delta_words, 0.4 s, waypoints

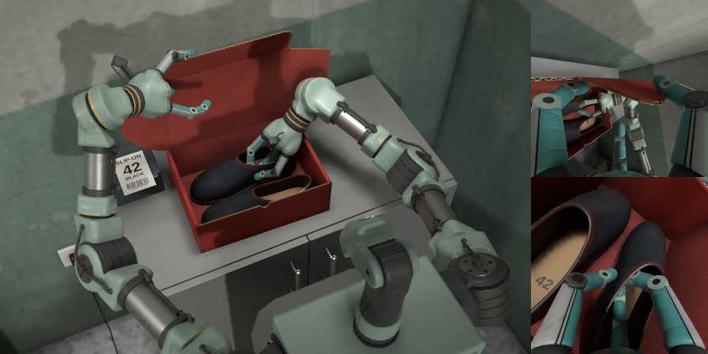R -53 1252 995, -59 73 -33, -48 1 88, 2, tips 0 -12 145, 4 5 142, -6 4 142. L -184 956 992, 56 43 71, 16 -90 41, 100, tips 0 61 146, 44 -32 147, -50 -29 147. Base. Camera 1302, -2 79 62, 100 2 0

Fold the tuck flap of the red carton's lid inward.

R left 1 down 1 tipaway 0 open 12t500521487i482486484m522487483 L right 4 down 27 near 13 tipaway 13 cw 10 tipleft 16 open 1t500494500i511504499m500500500 B500500500
